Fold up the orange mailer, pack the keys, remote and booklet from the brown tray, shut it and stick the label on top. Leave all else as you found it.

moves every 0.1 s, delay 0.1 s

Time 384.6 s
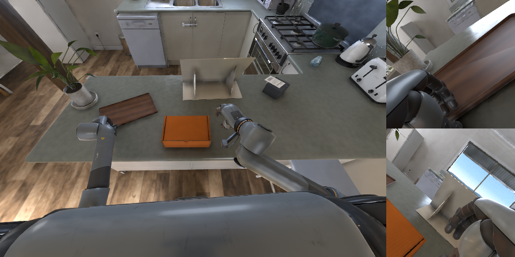C557 R531612333489591541475458587035t516521623i526572625m506573624r485573621e611594235 L378657348492598516547518413020t516471623i525435624m506434625r486434621e422616235 E496557

L499501502t501501501
L498500509500501500500
L498499517t501501501
L500499524501502501500
L503500528501503501500
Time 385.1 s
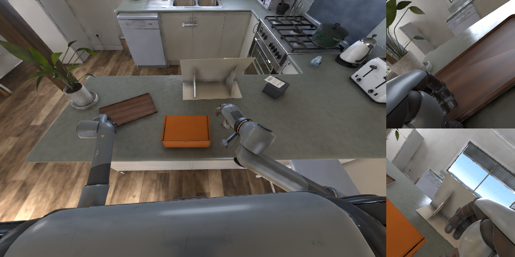C557 R531612333489591541475458587035t516521623i526572625m506573624r485573621e611594236 L378656352492598516546517413022t517473624i525435624m506434625r486434621e421616239 E496557

L504500528502503501500
L504500527502503501500t500499499
L504500527502504501500
L503500528502504501500t500498499
L503499528501503501500
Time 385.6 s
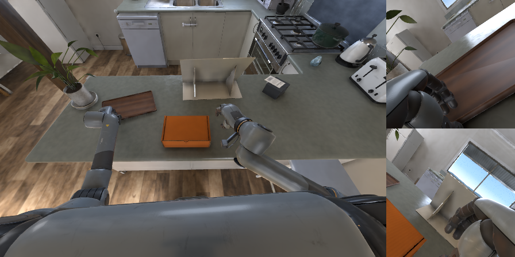C557 R531612333489591541475458587035t516521623i526572625m506573624r485573621e611594235 L380656367492598518540520411022t517473624i525435624m506434625r486434621e420613252 E496557

L504499528501503500500
L504499528502503500500
L503499527502503501500
L503499527502503501500
L504499526502503501500
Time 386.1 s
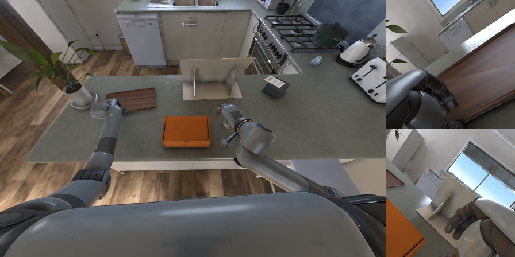C557 R531612333489591541475458587035t516521623i526572625m506573624r485573621e611594235 L382656382492597521534522409021t517472623i525435624m506434625r486434621e420607266 E496557

L503499516
hold
hold
hold
hold
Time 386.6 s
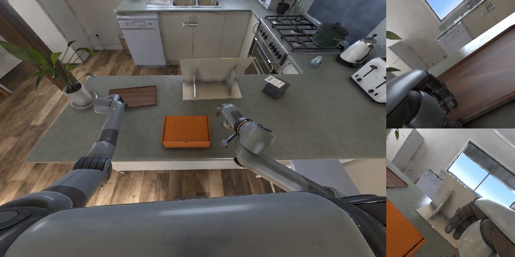C557 R531613333489591541475458587035t516521623i526572625m506573624r485573621e611594235 L383656390492597523532524408021t517472623i525435624m506434625r486434621e420602272 E496557

Lt500501500
L497498498500501500500
L493492494499503500500
L484490492499505500500
L474494492499508499500
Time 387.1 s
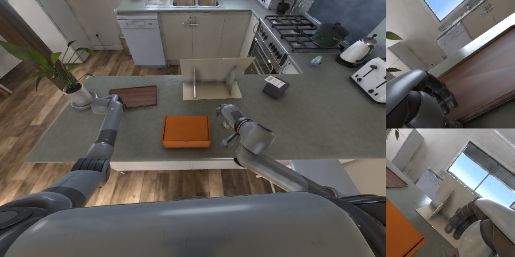C557 R531613333489591541475458587035t516521623i526572625m506573624r485573621e611594235 L381654388492597523530524408021t517472623i525435624m506434625r486434621e418603271 E496557

L470500494498509499500
L470503496497509499500
L477506497497507499500t500499500
L490508498
L498508499499500500500
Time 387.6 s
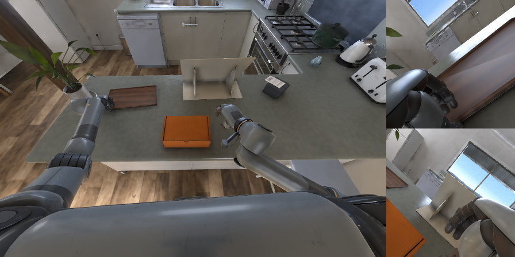C557 R531612333489591541475458587035t516521623i526572625m506573624r485573621e611594235 L368655385497598520516520403021t517473623i525435624m506434625r486434621e408595273 E496557

hold
hold
hold
L500501500501500500500t500498500i500502500m500503499r500503500
Lt500496500i500504500m500506499r500505500
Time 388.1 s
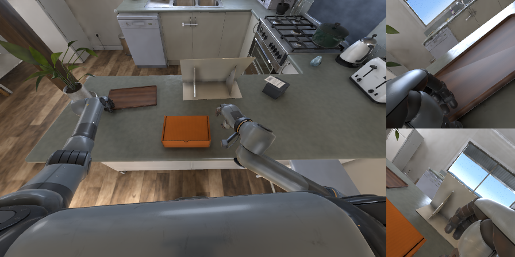C557 R531612333489591541475458587035t516521623i526572625m506573624r485573621e611594235 L367656385497598519516519403020t517472623i525435624m506434625r486434621e408594275 E496557

L500501499501500500500m500505500r500505500
L500501500t500497500i500504500m500503500
Lt500499500i500501500m500499500
Lt500495499i500503499m500501499
Lt501491497i500504498m500502499
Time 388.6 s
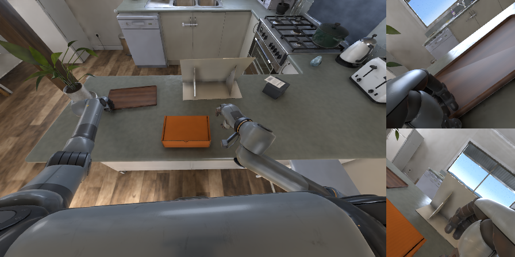C557 R531612333489591541475458587035t516521623i526572625m506573624r485573621e611594235 L367657385497598520516521403012t517467623i525439624m506439624r486440621e408594274 E496557

Li500504499
Lm500502500r500505500
hold
Li500502499
Li500503499
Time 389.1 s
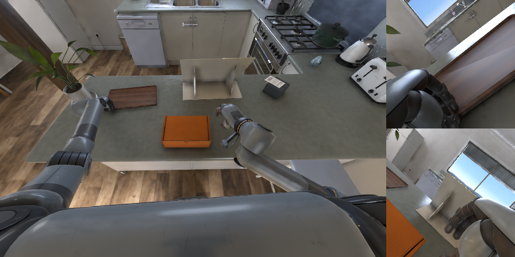C557 R531612333489591541475458587035t516521623i526572625m506573624r485573621e611594235 L367657385497598520516521403002t517461621i524443623m506442624r487443622e408594274 E496557

Lt500497499r500503499
L500499500m500501500
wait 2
L510499500t500496499
L520499501
L524500502
L524500502t501496499
L524500502
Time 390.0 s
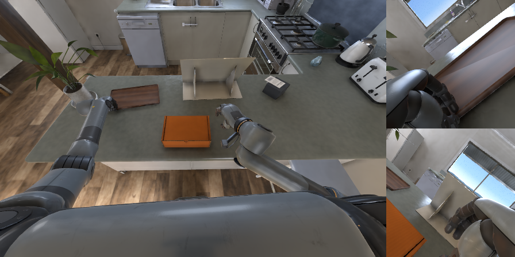C557 R531612333489591541475458587035t516521623i526572625m506573624r485573621e611594235 L374656386497598520516521403002t517461621i524443623m506442624r487445621e410598272 E496557

L523501502m500501500r500501500
L523501502i500503499
L521501501t500501501i500501500m500499500
L514501501m500499500
hold
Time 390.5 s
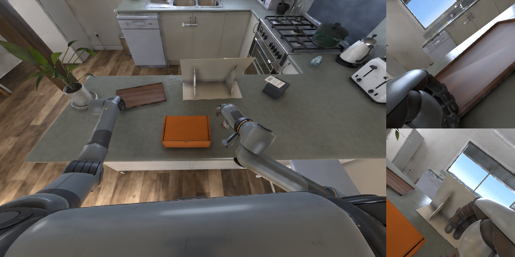C557 R531612333489591541475458587035t516521623i526572625m506573624r485573621e611594235 L386656387497598520516521403001t517460621i524443624m506443624r487446621e415602269 E496557

Lt500498500i500502500m500501500
hold
Lt501500500i500501500 B501500500
Lt500501500 B510500500
B525500500
